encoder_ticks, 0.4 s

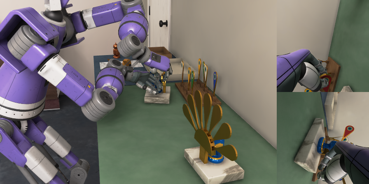R joints 72 1 -83 104 -17 -82 3, 477 150 881, 78 -32 -54, 40 92 2, 4, tips 15 37 124, 21 56 126, 4 56 125, -12 57 122. L joints 134 10 -113 108 58 -102 79, 508 58 980, 9 63 -77, -100 9 -4, 0, tips 16 -39 124, 24 -54 125, 6 -53 125, -10 -43 55. Torso joints 410. Base. Camera 542 -1119 1371, -11 93 -36, 99 11 -2
2862,2065,1106,3228,1855,1112,2083,4,15,37,124,21,56,126,4,56,125,-12,57,122,3569,2164,761,3281,2711,885,2951,0,16,-39,124,24,-54,125,6,-53,125,-10,-43,55,410,0,0,2048

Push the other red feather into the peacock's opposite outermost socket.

2861,2082,1102,3227,1861,1147,2081,4,15,37,124,22,57,125,3,57,125,-12,56,122,3564,2181,753,3284,2700,891,2953,0,17,-49,121,23,-48,123,6,-49,123,-10,-42,56,410,0,0,2048
